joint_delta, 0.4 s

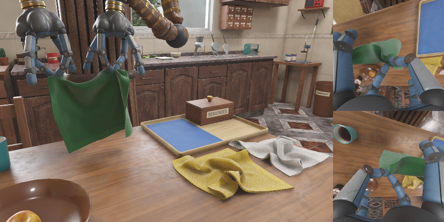R joints 89 63 -126 137 46 -78 0, 397 -259 287, 10 15 -98, 53 83 18, 2, tips 0 -12 174, 115 0 177, 0 10 173, -116 0 177. L joints 43 16 -98 124 17 -110 7, 399 -86 289, 10 -15 -98, -53 83 -18, 6, tips 0 15 175, 115 0 177, -3 -11 174, -116 0 177. Torso joints 608. Base. Camera 1167 -307 389, -83 47 -30, 49 87 0

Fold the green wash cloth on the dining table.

R501501499503501498501498t500504498i501500500m500493496r500500500 L501499497501500498502494t500495497i500500500m502508495r501500500 B500500500
